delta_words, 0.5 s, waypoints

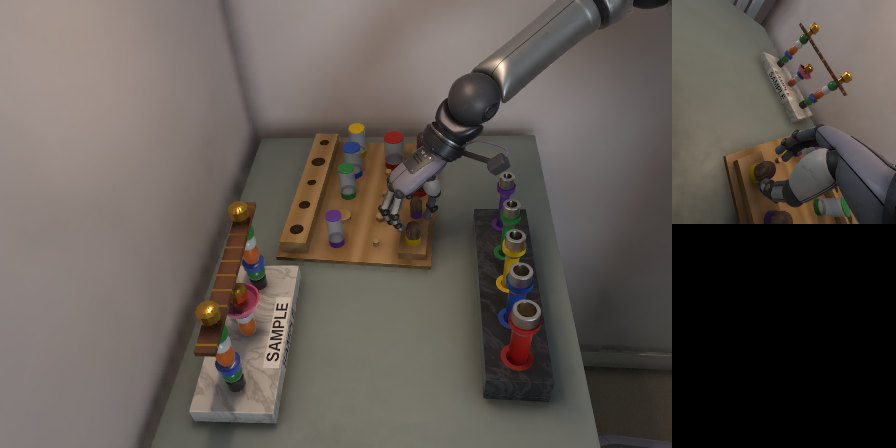R 57 616 656, 0 100 1, -95 0 -30, 34, tips 13 16 104, 20 63 105, 5 63 105, -9 34 55. Base. Camera 687, -7 68 73, 99 10 0

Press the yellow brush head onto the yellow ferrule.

R down 18 close 9t500507499i500496500m500495499r500500499 B500500500
